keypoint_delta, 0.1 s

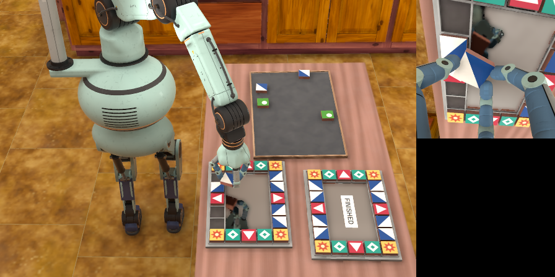R 27 1273 1160, 2 100 0, 92 -2 -40, 32, tips 0 -44 146, 12 8 145, -12 8 145. Base. Camera 2104, -3 69 72, 100 4 0

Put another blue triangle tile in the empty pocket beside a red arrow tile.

R480509457513500487489500510t500509498i498494498m501496499
